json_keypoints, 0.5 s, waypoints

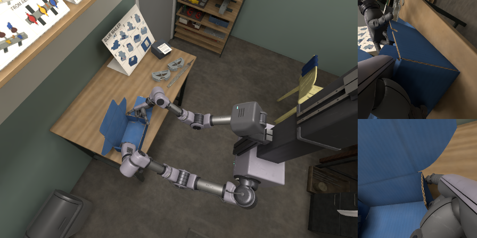R 701 -49 879, -12 80 -58, 96 -5 -27, 96, tips 26 -30 115, 29 135 105, 5 40 64, -11 38 58, -27 36 54. L 702 148 853, 50 2 -87, -4 100 0, 15, tips 15 -36 123, 22 -67 125, 5 -65 125, -12 -63 121, -32 -64 109. Base. Camera 429 355 1940, 3 -43 -90, -96 -27 10
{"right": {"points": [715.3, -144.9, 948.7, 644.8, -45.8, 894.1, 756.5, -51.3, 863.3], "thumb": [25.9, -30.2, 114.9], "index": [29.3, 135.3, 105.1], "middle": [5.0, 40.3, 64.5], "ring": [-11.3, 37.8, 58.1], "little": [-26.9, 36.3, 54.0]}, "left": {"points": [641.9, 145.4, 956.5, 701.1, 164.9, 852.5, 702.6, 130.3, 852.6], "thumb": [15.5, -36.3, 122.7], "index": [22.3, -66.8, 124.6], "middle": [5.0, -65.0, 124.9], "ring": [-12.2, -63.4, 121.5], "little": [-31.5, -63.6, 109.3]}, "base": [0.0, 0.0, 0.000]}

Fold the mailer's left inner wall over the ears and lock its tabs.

{"right": {"points": [713.1, -143.9, 943.3, 643.3, -44.8, 887.9, 755.2, -50.5, 858.1], "thumb": [19.9, -29.5, 115.5], "index": [29.6, 134.8, 106.4], "middle": [5.0, 40.3, 64.1], "ring": [-10.8, 37.5, 58.9], "little": [-27.1, 35.8, 54.5]}, "left": {"points": [641.1, 146.1, 956.6, 700.4, 158.7, 852.5, 701.3, 138.7, 852.6], "thumb": [20.1, -71.5, 104.6], "index": [21.0, -48.6, 119.0], "middle": [5.0, -48.9, 119.7], "ring": [-12.2, -57.4, 119.5], "little": [-31.0, -61.0, 109.3]}, "base": [0.0, 0.2, 0.000]}
